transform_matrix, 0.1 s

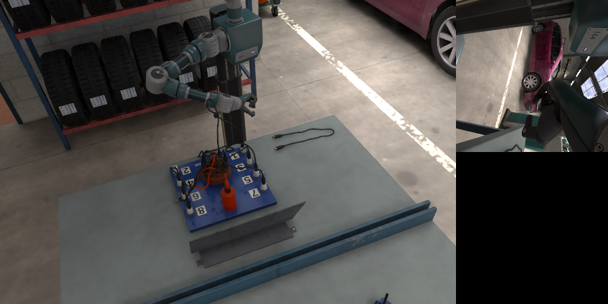R 342 -85 81, 35 63 -69, -82 57 10, 14, tips 17 27 106, 17 67 108, 6 44 74, -10 40 66, -22 40 59. Base. Camera 1709 -874 1283, -67 30 -68, 48 87 -9
matrix: -0.456 -0.818 0.352 0.342 -0.528 0.567 0.632 -0.085 -0.717 0.102 -0.690 0.081; gripper: 0.014; thumb: 0.017 0.027 0.106; index: 0.017 0.067 0.108; middle: 0.006 0.044 0.074; ring: -0.010 0.040 0.066; little: -0.022 0.040 0.059
base: 0.000 0.000 0.000

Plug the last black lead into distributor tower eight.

matrix: -0.464 -0.838 0.287 0.349 -0.658 0.543 0.522 -0.077 -0.593 0.053 -0.803 0.080; thumb: 0.017 0.026 0.106; little: -0.021 0.039 0.059
